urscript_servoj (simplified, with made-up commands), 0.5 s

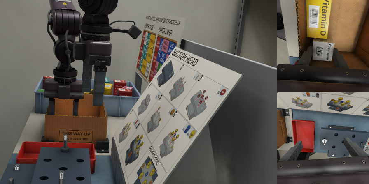R joints 110 73 -118 114 -79 2 130, 408 -349 220, 0 0 -100, 0 -100 0, 110. L joints 86 -10 -120 80 -60 1 81, 387 -96 76, 1 0 -100, 98 -18 1, 53. Torso joints 830. Base. Camera 227 -1131 409, 34 91 -22, 94 -33 9
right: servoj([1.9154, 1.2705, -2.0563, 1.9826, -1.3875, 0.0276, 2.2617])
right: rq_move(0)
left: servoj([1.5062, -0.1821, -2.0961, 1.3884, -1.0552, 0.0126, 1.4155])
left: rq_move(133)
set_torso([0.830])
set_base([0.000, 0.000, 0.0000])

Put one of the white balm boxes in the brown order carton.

right: servoj([1.9156, 1.2706, -2.0562, 1.9828, -1.3884, 0.0282, 2.2617])
left: servoj([1.4754, -0.1954, -2.1267, 1.3541, -1.0248, 0.0028, 1.4020])
left: rq_move(147)
set_base([0.000, 0.000, 0.0001])
